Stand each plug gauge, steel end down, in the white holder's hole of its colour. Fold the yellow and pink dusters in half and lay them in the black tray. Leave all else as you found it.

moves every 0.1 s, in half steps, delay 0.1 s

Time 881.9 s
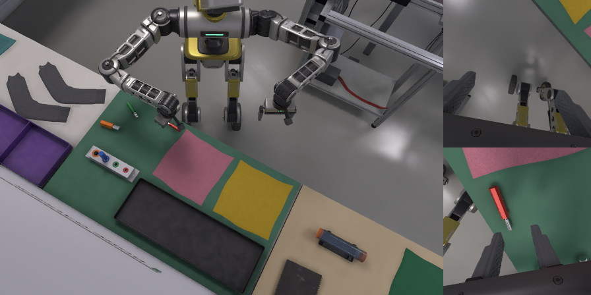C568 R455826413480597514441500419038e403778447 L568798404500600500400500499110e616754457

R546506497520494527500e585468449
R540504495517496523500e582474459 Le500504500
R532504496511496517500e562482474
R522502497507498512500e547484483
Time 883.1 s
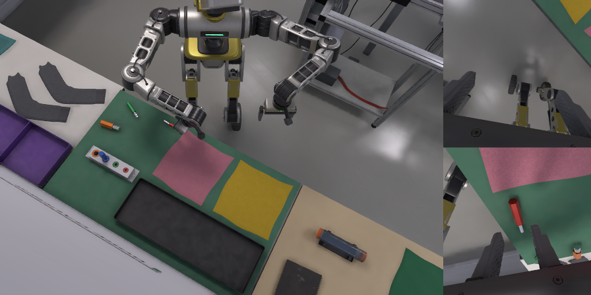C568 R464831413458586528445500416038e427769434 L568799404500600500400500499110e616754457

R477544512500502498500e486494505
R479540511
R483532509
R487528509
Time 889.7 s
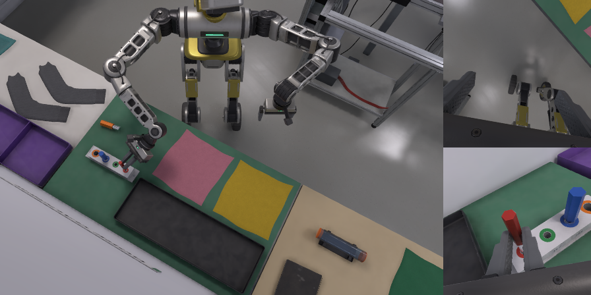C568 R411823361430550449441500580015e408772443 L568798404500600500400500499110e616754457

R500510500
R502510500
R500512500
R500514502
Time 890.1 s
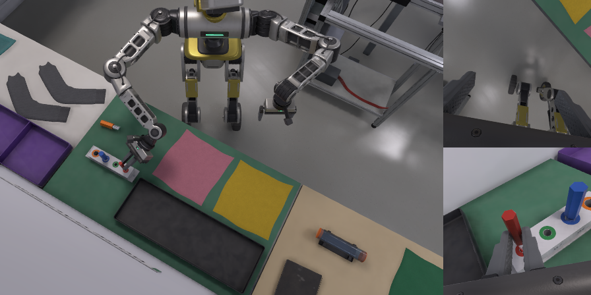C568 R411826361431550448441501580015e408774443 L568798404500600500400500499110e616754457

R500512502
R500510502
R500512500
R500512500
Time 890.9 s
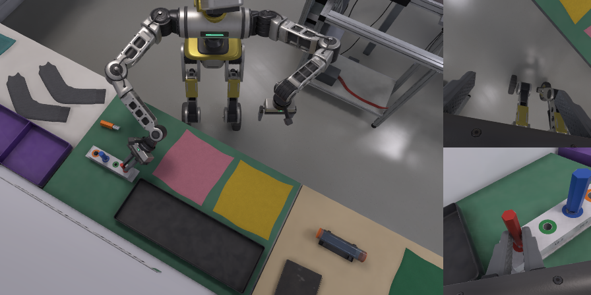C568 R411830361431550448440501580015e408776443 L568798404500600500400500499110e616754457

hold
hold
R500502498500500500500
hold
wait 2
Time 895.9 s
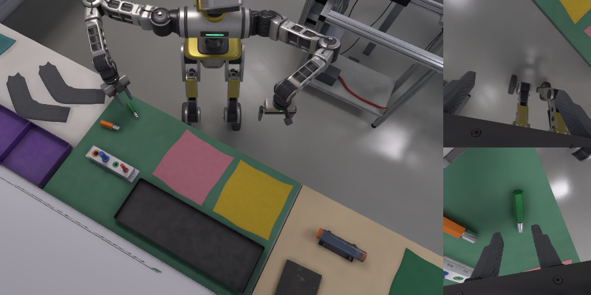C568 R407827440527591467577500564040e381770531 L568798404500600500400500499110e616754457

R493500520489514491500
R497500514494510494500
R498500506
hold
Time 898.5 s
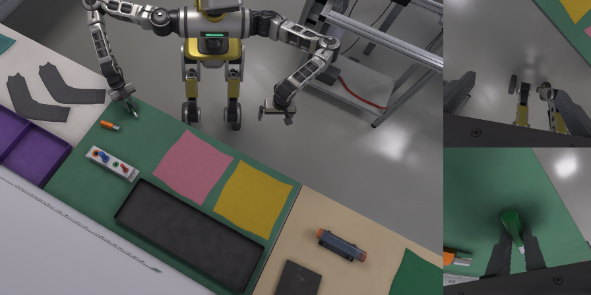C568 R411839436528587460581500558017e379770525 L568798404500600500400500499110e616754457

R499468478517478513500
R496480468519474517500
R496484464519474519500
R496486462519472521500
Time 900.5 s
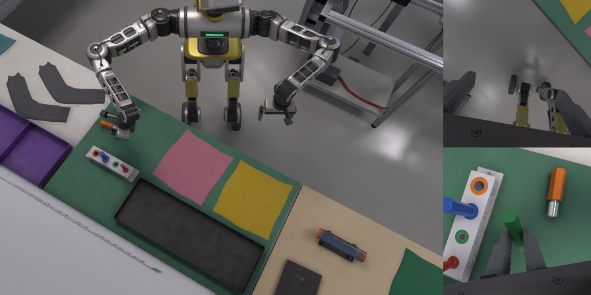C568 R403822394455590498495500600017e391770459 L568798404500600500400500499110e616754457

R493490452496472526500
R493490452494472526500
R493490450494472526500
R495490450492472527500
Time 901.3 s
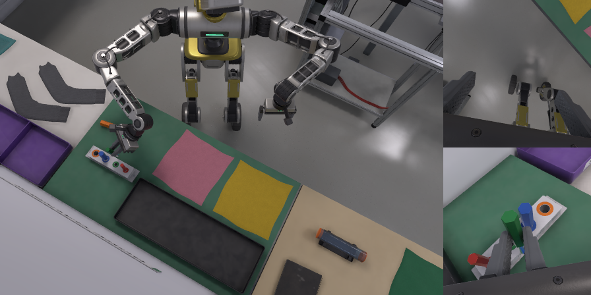C568 R400818373431565466456500590017e398770451 L568798404500600500400500499110e616754457

R498510470487476519500
R499518482489480515500
R499520492493486510500
R500514498496494506500
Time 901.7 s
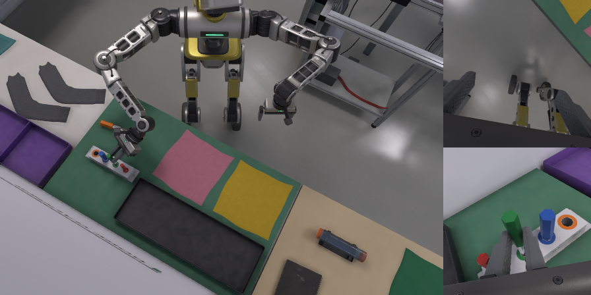C568 R400821367431551449441500581017e398772451 L568798404500600500400500499110e616754457

R500504500498498502500
Re500494498
hold
hold
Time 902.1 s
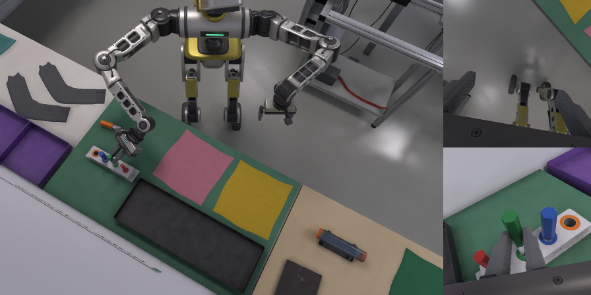C568 R400822367431550448440500580017e398772451 L568798404500600500400500499110e616754457

hold
R500504500
R500510500502500500500
R500512500
R500510500
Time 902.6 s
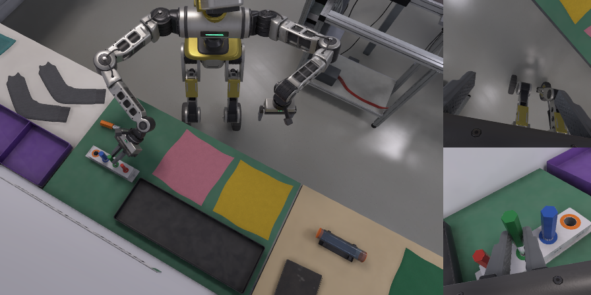C568 R400823367431550449440499580017e398773451 L568798404500600500400500499110e616754457

R500510500
R500510500
R500510500
R500512500
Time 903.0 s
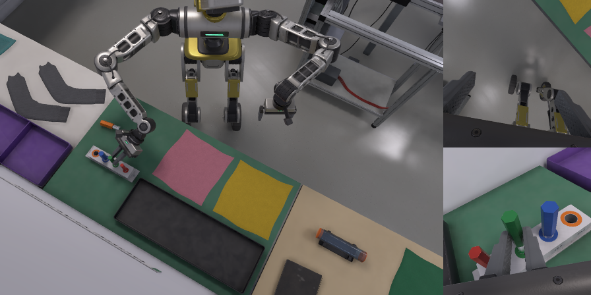C568 R400825367431550449440499580017e399774450 L568798404500600500400500499110e616754457

R500510500500500498500
R500510500
R500510500
R500510500
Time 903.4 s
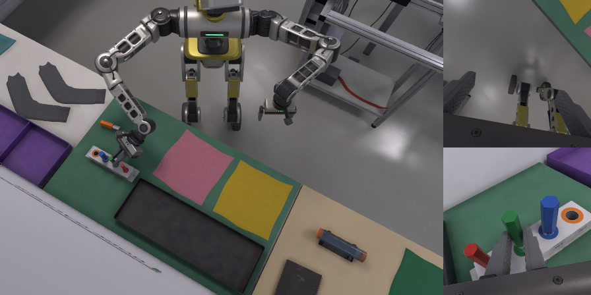C568 R399828367431551449440500580017e399774450 L568798404500600500400500499110e616754457

R502510500
R502510500
R500510500
R500510500
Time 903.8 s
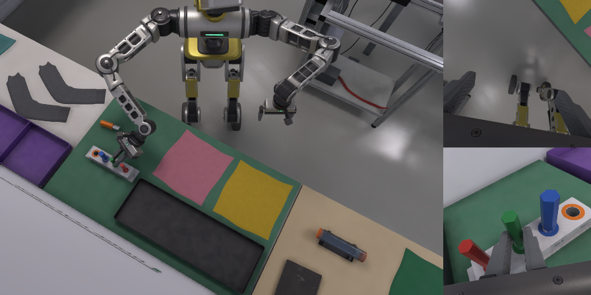C568 R400830367431551449440500580017e399775450 L568798404500600500400500499110e616754457

hold
hold
hold
R500500500500500500500
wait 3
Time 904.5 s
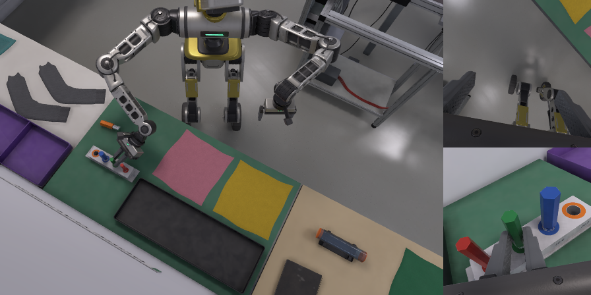C568 R400831367431550448440500580017e399776450 L568798404500600500400500499110e616754457

R500500500500500500513
hold
hold
hold
hold
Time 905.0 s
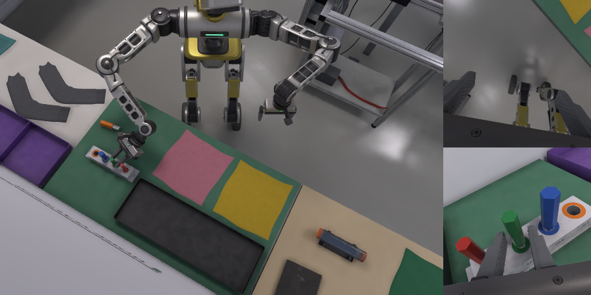C568 R400831367431550448440500580030e399776450 L568798404500600500400500499110e616754457

hold
hold
hold
hold
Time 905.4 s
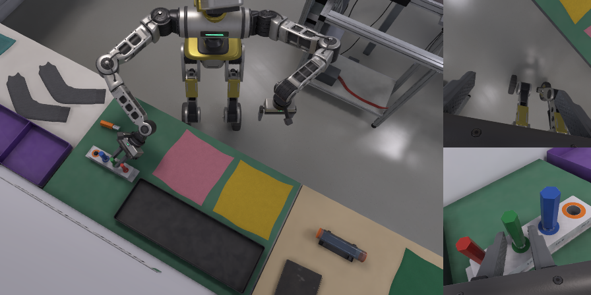C568 R400831367431550448440500580030e399776450 L568798404500600500400500499110e616754457

hold
hold
hold
R515492513502502498500
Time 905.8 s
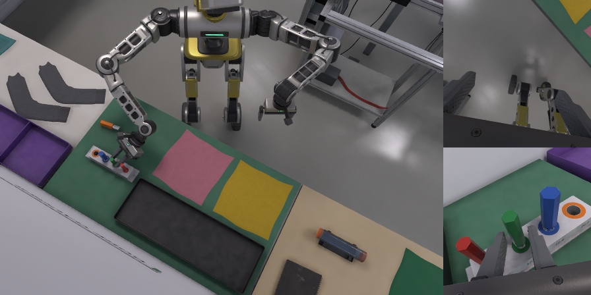C568 R400831367431550448440500580030e399776450 L568798404500600500400500499110e616754457

R530482530506504494500
R529474548509508487500
R516476559511514483500
R498482564515518477500
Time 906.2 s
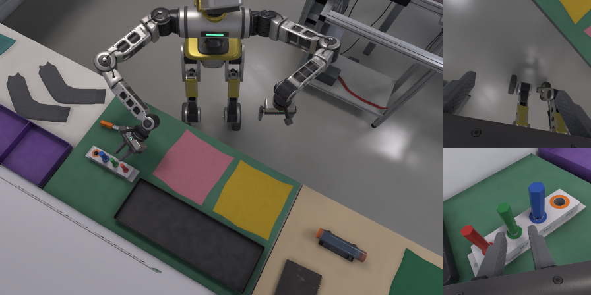C568 R405826376432559455445500584030e397773453 L568798404500600500400500499110e616754457

R484488567516520473500
R474490570516520473500
R474492570514520473503
R474494568514520471500
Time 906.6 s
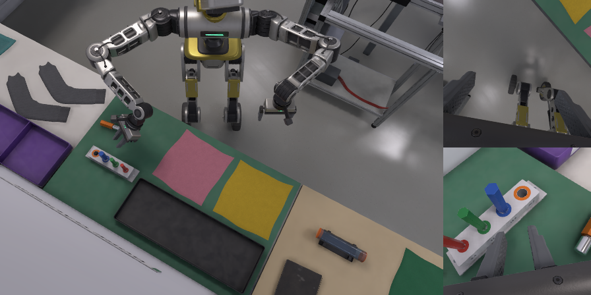C568 R401824389439574470456500590031e391771459 L568798404500600500400500499110e616754457

R476494562512520469506
R479496555512520469500
R483496551510520471506
R483496549508522471500
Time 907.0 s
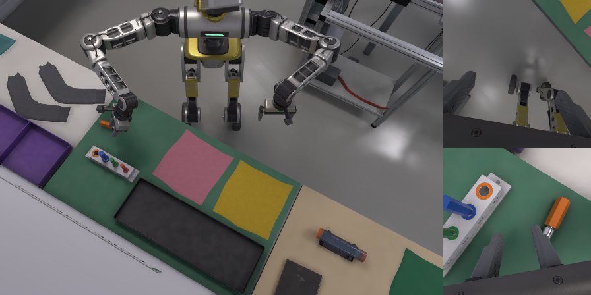C568 R396823402455588486470500595045e384771470 L568798404500600500400500499110e616754457

R483498549508522469504
R483500545508520467500
R485500541506520468500
R484502533504520470500
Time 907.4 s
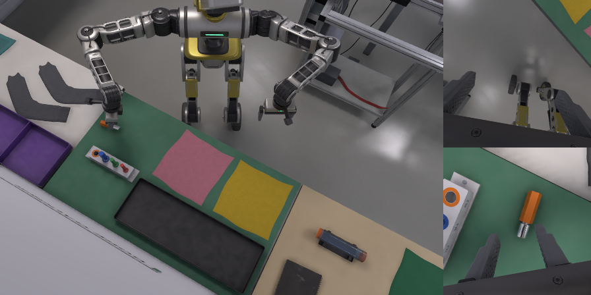C568 R393822412475597496485500599049e380771480 L568798404500600500400500499110e616754457

R486502527502520470500
R487504523502520468500
R485504521500520468500
R483504517500520470500
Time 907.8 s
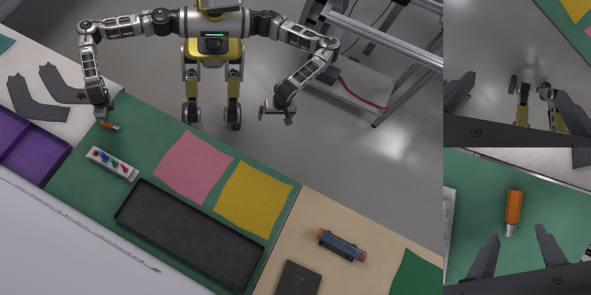C568 R390823418498600500500500600049e378771488 L568798404500600500400500499110e616754457

R483504513498520470500
R480506507496520468500
R478508503496520468500
R476510500494520470500
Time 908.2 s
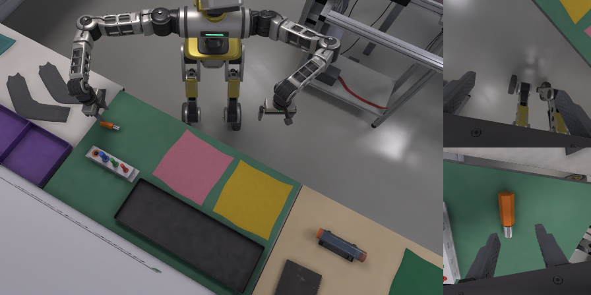C568 R386824421521598497515500599049e377772494 L568798404500600500400500499110e616754457

R476510496492520470500
R476508496492518472500
R480506495492516474500
R484504495495512480500
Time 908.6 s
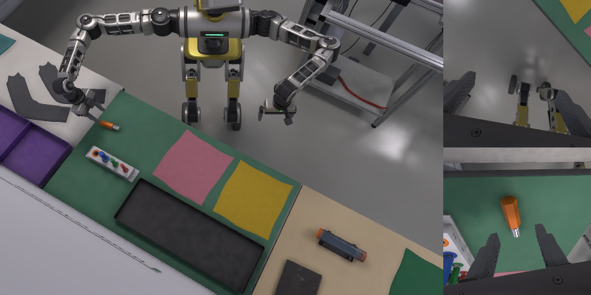C568 R381826420541590487529500596049e376772496 L568798404500600500400500499110e616754457

R488504497495508488500
R494502496498504494500
hold
hold
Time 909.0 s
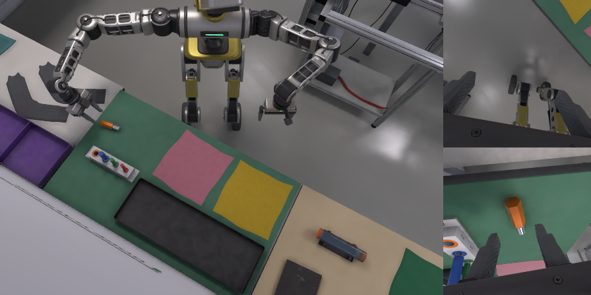C568 R378826419547586482534500594049e376773497 L568798404500600500400500499110e616754457

hold
hold
R512518497
R522536495
R528544492
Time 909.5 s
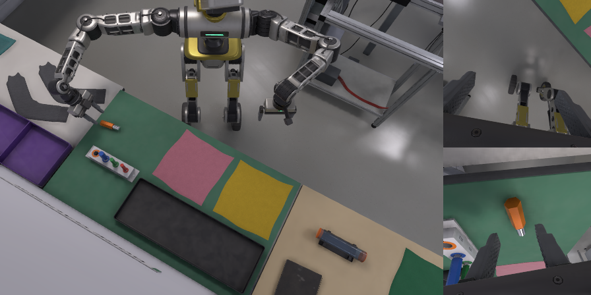C568 R380829419547586483534500594049e376773496 L568798404500600500400500499110e616754457

R527544490
R523540490
R518534493
R516528493
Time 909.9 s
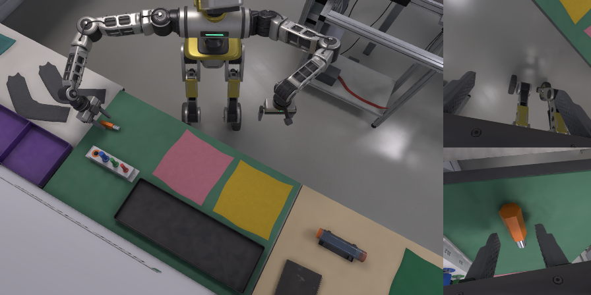C568 R386839417547586483534500594049e377774494 L568798404500600500400500499110e616754457

R514526495
R508516497
R502506500
hold
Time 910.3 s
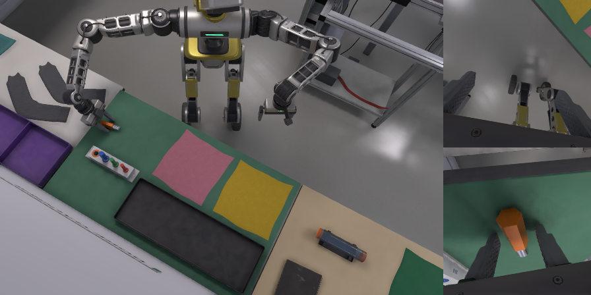C568 R388842416547586483534500594049e377775493 L568798404500600500400500499110e616754457

hold
R500500500500500502460
R500500500500500502460
R500498500500500500460
R500500500500500500473
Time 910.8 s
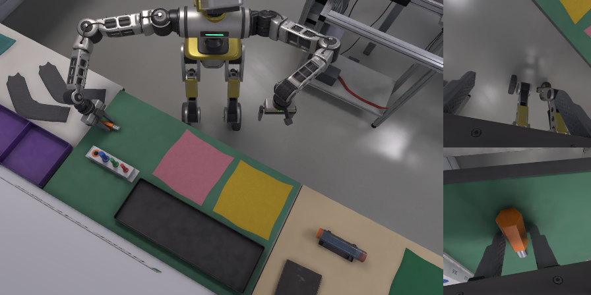C568 R388842416547587483534500594027e377775493 L568798404500600500400500499110e616754457

hold
hold
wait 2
R498474498502496502500
R498452496502492506500
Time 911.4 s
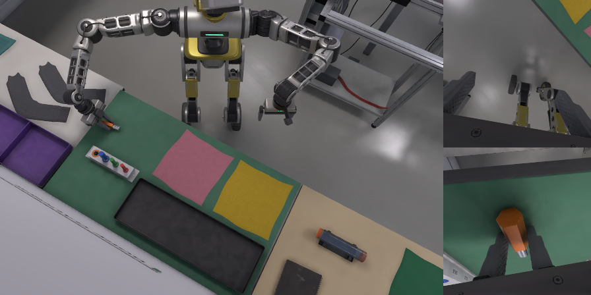C568 R388841416546587484533500594027e377774493 L568798404500600500400500499110e616754457

R496454492503484514500
R494470492505476518500
R493480488505470522500
R491486489504470524500
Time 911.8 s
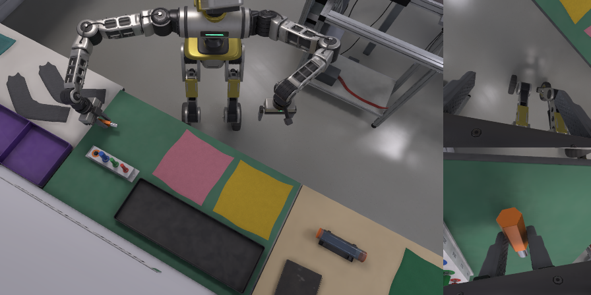C568 R387834414539592492520500598027e377774490 L568798404500600500400500499110e616754457

R491488489502470524500
R491488487501470522500
R491488483499468522500
R491488483498468524500
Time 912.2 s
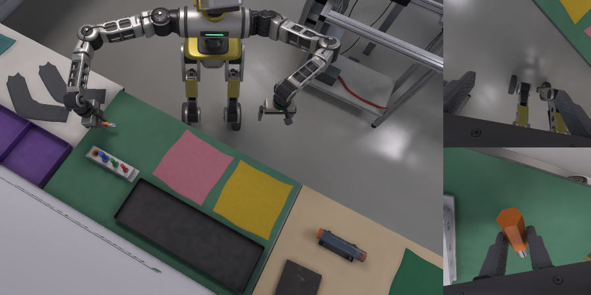C568 R385831412523597501497500600027e379773484 L568798404500600500400500499110e616754457

R491488483498470524500
R489488483496470524500
R489488481493470522500
R491488481493470522500
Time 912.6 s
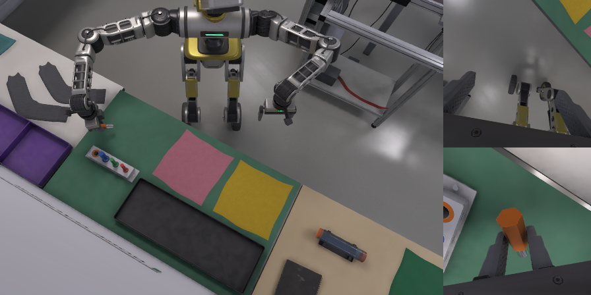C568 R382828407503600500471500596027e380773479 L568798404500600500400500499110e616754457

R491488479491470523500
R491488479491470523500
R491488479489470521500
R492488476487470519500
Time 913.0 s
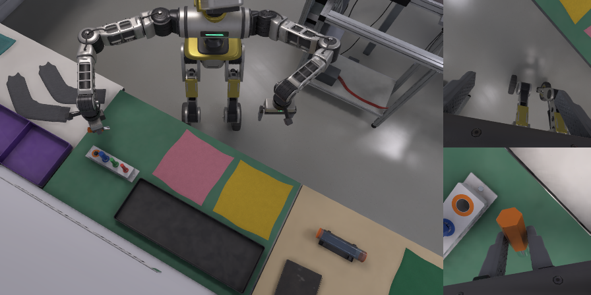C568 R380826403488599494453500588027e381772478 L568798404500600500400500499110e616754457

R490488477485470519500
R492490476485470519500
R493490478485470517500
R495492478483470517500
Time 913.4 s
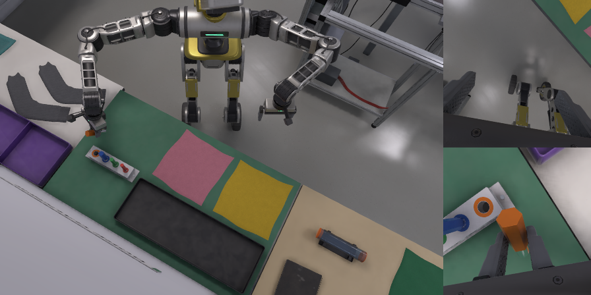C568 R379824398478595480434500575027e380772480 L568798404500600500400500499110e616754457

R495490478483470517500
R495490478483468515500
R496492476481468513500
R496492476479470511500
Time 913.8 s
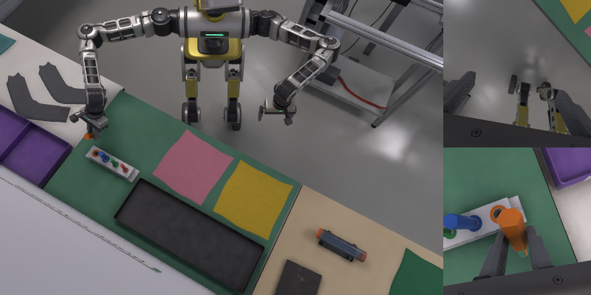C568 R377822393473589462418500557027e379772484 L568798404500600500400500499110e616754457

R496492476479470511500
R496490476479470511500
R498492476479470509500
R500490476476470508500
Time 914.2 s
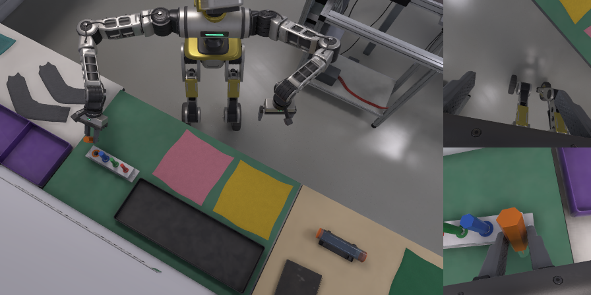C568 R377820387478577441406500535027e377773491 L568798404500600500400500499110e616754457

R499492478476470506500
R501492478476470506500
R501494480476470504500
R505496482478468501500
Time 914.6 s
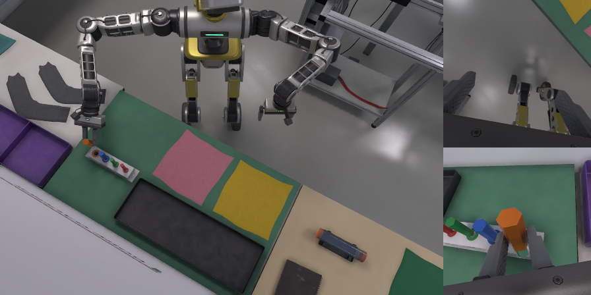C568 R377819383489566426401500515027e377773494 L568798404500600500400500499110e616754457

R505502484478470501500
R505510486478472501500
R503516490482478499500
R500516494486484499500
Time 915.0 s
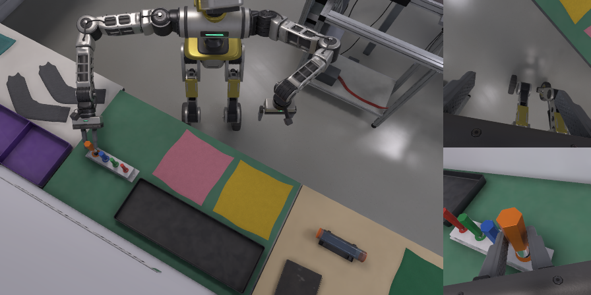C568 R378821379507553415400501492027e376774495 L568798404500600500400500499110e616754457

R500510498
hold
R502498500
hold
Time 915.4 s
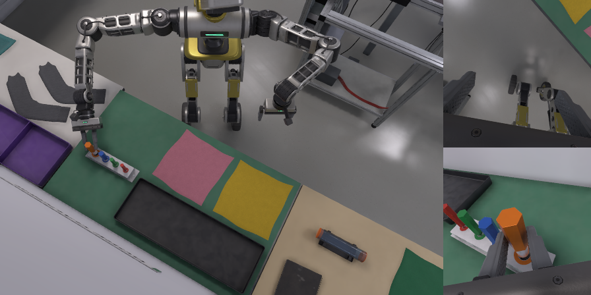C568 R377822379510550414401501489027e376774495 L568798404500600500400500499110e616754457

hold
R500504500500500502500
R500508500
R500512500
R500512500
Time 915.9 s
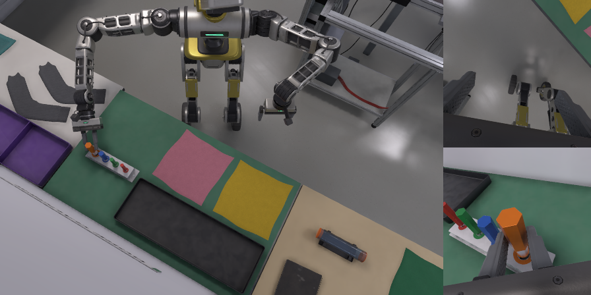C568 R377824379510550414401500489027e376775495 L568798404500600500400500499110e616754457

R500510500
R500510502
R500510502
R500510500
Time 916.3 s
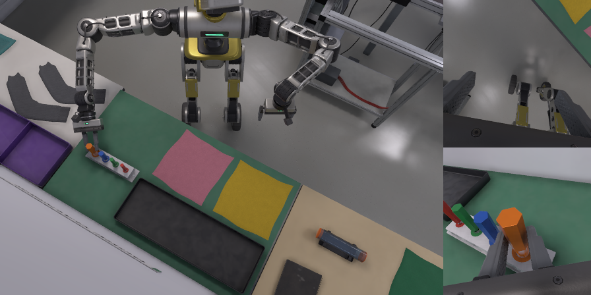C568 R377826379510550414401500489027e377775494 L568798404500600500400500499110e616754457

R500510500
R500510500
R500510500
R500510500
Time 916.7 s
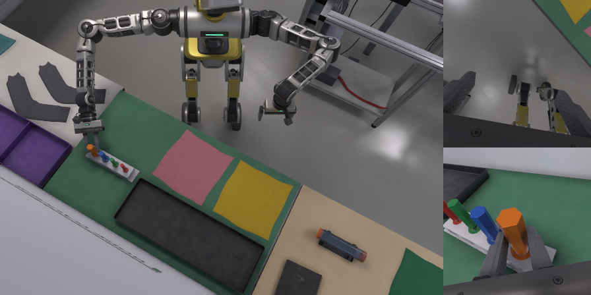C568 R377829379510550414401500489027e377776493 L568798404500600500400500499110e616754457

R500510500
R500510500
R500510500
R500508500
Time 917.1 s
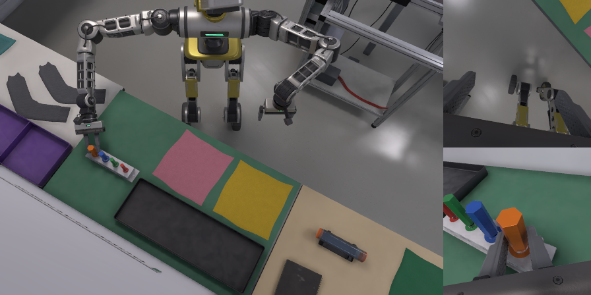C568 R377831379510550414401500489027e377776493 L568798404500600500400500499110e616754457

R500506500
hold
hold
R500500500500500500500
hold
